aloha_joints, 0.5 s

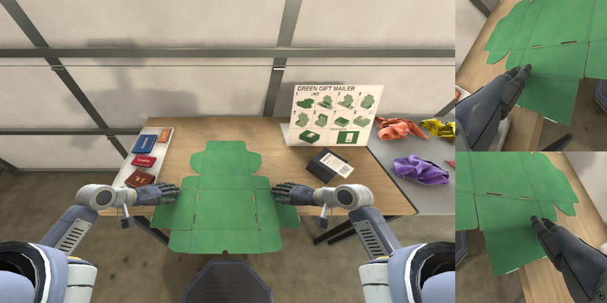R joints 105 41 -103 112 59 -73 -37, 354 -263 781, -7 -7 -99, 70 70 -10, 29, tips 55 104 74, 27 144 97, 5 153 103, -18 145 98, -40 123 85. L joints 103 50 -105 111 66 -66 -36, 353 281 781, -7 7 -99, -71 70 10, 29, tips 55 -104 75, 27 -144 97, 6 -152 103, -18 -145 97, -40 -123 85. Torso joints 543. Base. Head 0 49. Camera 110 0 1401, 66 0 -75, 0 -100 0
[1.800, 0.880, -1.840, 1.929, 1.143, -1.148, -0.623, 0.30, 0.055, -0.104, 0.075, 0.027, -0.144, 0.097, 0.006, -0.152, 0.103, -0.018, -0.145, 0.097, -0.040, -0.123, 0.085, 1.831, 0.717, -1.797, 1.954, 1.028, -1.276, -0.651, 0.30, 0.055, 0.104, 0.074, 0.027, 0.144, 0.097, 0.005, 0.153, 0.103, -0.018, 0.145, 0.098, -0.040, 0.123, 0.085, 0.543, 0.000, 0.000, 0.000, 0.001, 0.852]

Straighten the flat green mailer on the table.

[1.687, 0.883, -1.667, 1.755, 1.406, -1.161, -0.899, 0.30, 0.055, -0.104, 0.075, 0.027, -0.143, 0.097, 0.005, -0.152, 0.103, -0.017, -0.145, 0.097, -0.040, -0.123, 0.085, 1.814, 0.698, -1.818, 2.055, 1.097, -1.282, -0.416, 0.30, 0.056, 0.104, 0.075, 0.027, 0.143, 0.097, 0.005, 0.152, 0.103, -0.018, 0.144, 0.097, -0.040, 0.123, 0.085, 0.543, 0.000, 0.000, 0.000, 0.002, 0.851]
